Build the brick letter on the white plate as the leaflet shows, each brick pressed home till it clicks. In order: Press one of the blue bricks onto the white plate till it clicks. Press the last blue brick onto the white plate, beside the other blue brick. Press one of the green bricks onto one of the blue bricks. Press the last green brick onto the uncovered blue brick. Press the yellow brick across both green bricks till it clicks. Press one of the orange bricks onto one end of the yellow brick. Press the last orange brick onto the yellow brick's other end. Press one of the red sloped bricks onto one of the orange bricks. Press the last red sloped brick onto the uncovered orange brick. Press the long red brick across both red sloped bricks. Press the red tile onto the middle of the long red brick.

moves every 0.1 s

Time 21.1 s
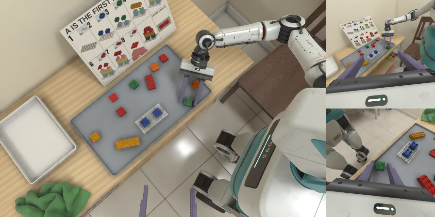C578 R526753310482569430403500525043e613699363 L504699230506541591600498494128e547724144

hold
R500500500500500500468
hold
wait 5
R499489499
R496479498500502500500
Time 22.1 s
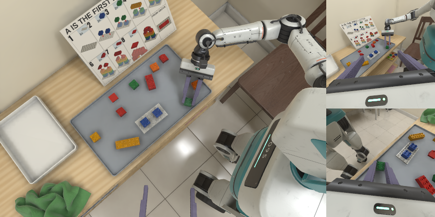C578 R525749310482569430403500526030e613699364 L504699230506541591600498494128e547724144

R485477495501509500500
R473480491500515500500
R468484490499517500500
R469487490499518501500
R470490490500519501500
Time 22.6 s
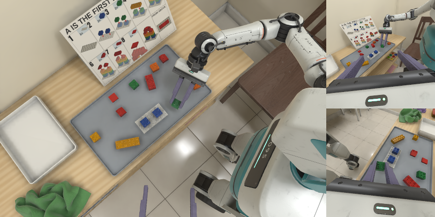C578 R511740305463569438415500552030e610697364 L504699230506541591600498494128e547724144

R470491490500519500500
R469491489500518500500e483499498
R469492489500518500500
R472497491500515501500
R477503493499511501500
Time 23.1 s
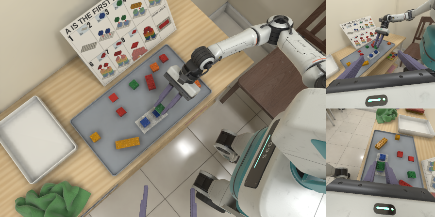C578 R495737300445569453434500575030e601698362 L504699230506541591600498494128e547724144

R487507497499506500500
R496508499
R500506500500501500500
R501503500
hold
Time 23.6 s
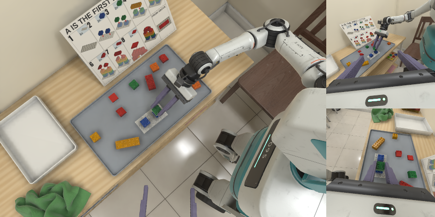C578 R493740299443569455438500578030e599700361 L504699230506541591600498494128e547724144

R500501500
hold
hold
hold
R501505500501499500500
R501509500
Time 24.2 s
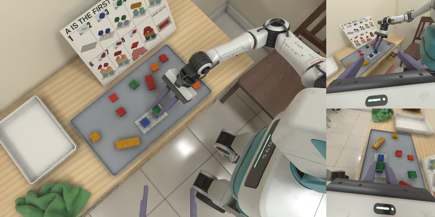C578 R493741299444569455437500578030e599700361 L504699230506541591600498494128e547724144

R500510500
R499508500
R500506500
R500505500
R500504500
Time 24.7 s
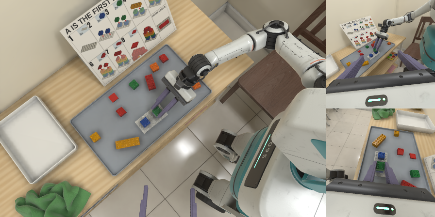C578 R493745299444569455437500578030e600702360 L504699230506541591600498494128e547724144

R500504500500500499500
R500505500
R500507500
R501509500501500498500
R501510500
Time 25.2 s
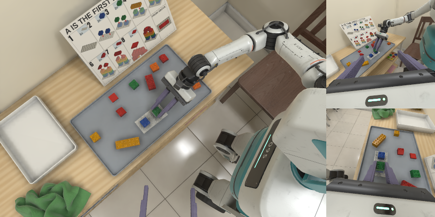C578 R493746299444569454437500578030e599702359 L504699230506541591600498494128e547724144

hold
R501508500
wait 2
R501504500500500499500
R501501500500500500500
R501500500
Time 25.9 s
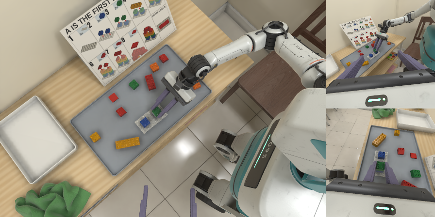C578 R493746299444570455437500577030e599702359 L504699230506541591600498494128e547724144

R501500500500500500516
hold
hold
hold
hold
hold
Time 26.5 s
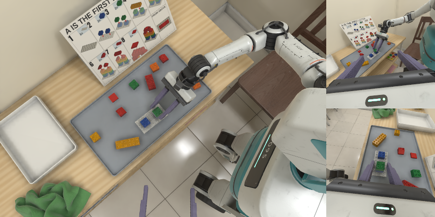C578 R493746299444570455437500577046e600702359 L504699230506541591600498494128e547724144

R499490501
R497481504
R488481515499499501500
R477486527498498502500
R471492534498498502500
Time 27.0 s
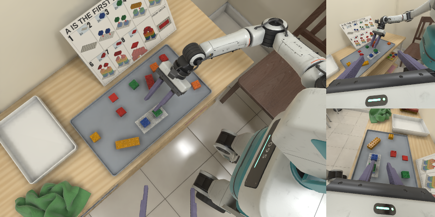C578 R486739307444568452435500576046e597699360 L504699230506541591600498494128e547724144

R468494537498498503500
R469496537497497503500
R470498535498497503500
R473503531499498503500
R478509526499499502500
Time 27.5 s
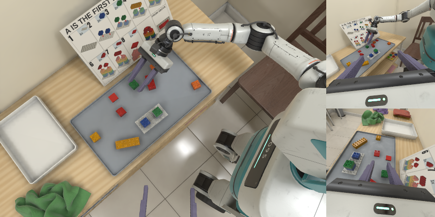C578 R470738326443563446431500573046e585698356 L504699230506541591600498494128e547724144

R486515518
R492518511500500501500
R496516505
R499511502
R500506501
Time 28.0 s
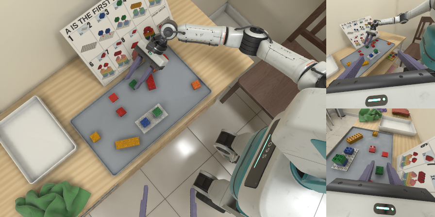C578 R467745330443562446431500572046e579699352 L504699230506541591600498494128e547724144

hold
hold
hold
R500506500
R500512500
R500514500
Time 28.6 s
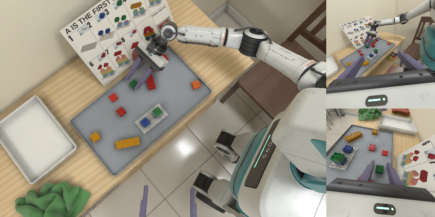C578 R467748330443562446431500573046e579700351 L504699230506541591600498494128e547724144

R500512499
R500509499
R500505500
R500502501
hold
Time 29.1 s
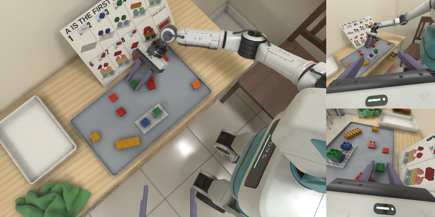C578 R467752330443562446431500573046e578702350 L504699230506541591600498494128e547724144

hold
R500500500500500500460
R500500500500500500460
R500500500500500500460
hold
R500500500500500500466
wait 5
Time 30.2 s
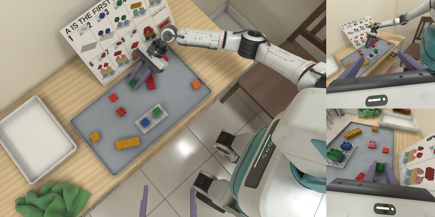C578 R467752330443562446431500573030e578702350 L504699230506541591600498494128e547724144

R500490500
R501480496
R506477483500501500500
R510480468
R513484458500502500500
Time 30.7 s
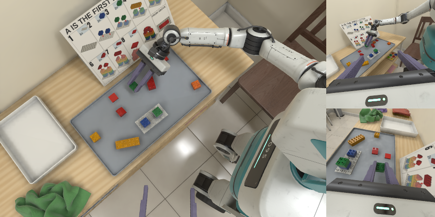C578 R469744323442562447432500574030e583701354 L504699230506541591600498494128e547724144

R514487454499503500500
R515488453499502500500
R514489454499502500500
R512490457499502500500
R511493463500502500500
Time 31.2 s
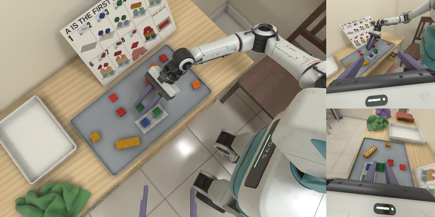C578 R477737298439562450436500577030e589701356 L504699230506541591600498494128e547724144

R509499471
R507505478
R504508488499500500500
R501508496
R500505500
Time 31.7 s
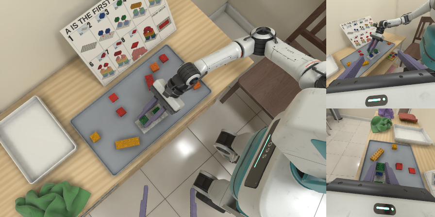C578 R480739288439561450437500578030e589704354 L504699230506541591600498494128e547724144

R500503500
hold
hold
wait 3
R500505501
R500509501501500499500
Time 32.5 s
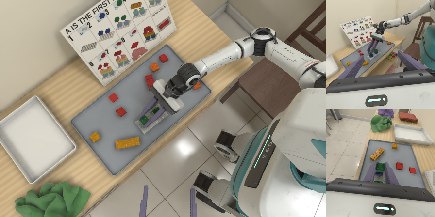C578 R480741288439561450437500578030e589704354 L504699230506541591600498494128e547724144

R500510500
R500509499
R500507500
R500505500
R500504500
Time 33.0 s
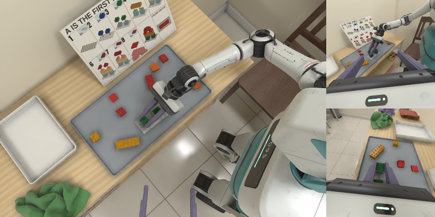C578 R480745288439562451437500578030e589706353 L504699230506541591600498494128e547724144

R500504500
R500506500
R500507500500500499500
R500509500501500498500
R500510500
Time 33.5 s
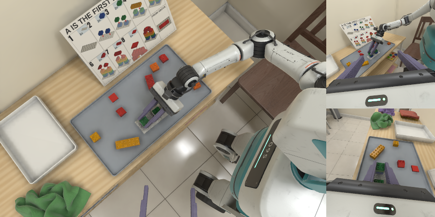C578 R480746288439562451437500578030e589706353 L504699230506541591600498494128e547724144

R500509500
hold
hold
R501504500500500499500
R501501500500500500500
R501500500
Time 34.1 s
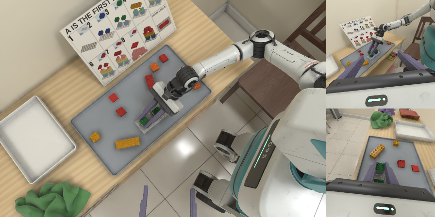C578 R480746288439562451437500578030e589706353 L504699230506541591600498494128e547724144

R501500500500500500516
hold
hold
hold
hold
